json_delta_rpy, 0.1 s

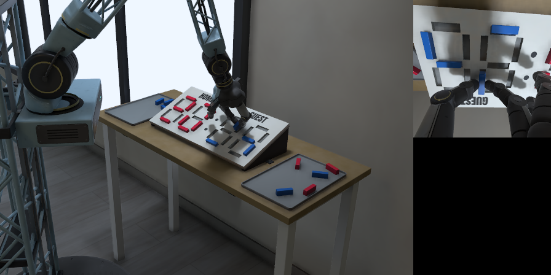R 646 215 111, 34 29 -90, -60 80 3, 10, tips 0 -18 176, 30 110 167, 0 15 179, -30 111 167. Base. Camera 331 -1405 822, 11 90 -43, 99 -12 1

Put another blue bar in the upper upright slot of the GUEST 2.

{"arm": {"position": {"x": 0.7, "y": 0.3, "z": -2.1}, "rotation": {"roll": 0.0, "pitch": 0.0, "yaw": 0.2}, "grip": 0.00}}
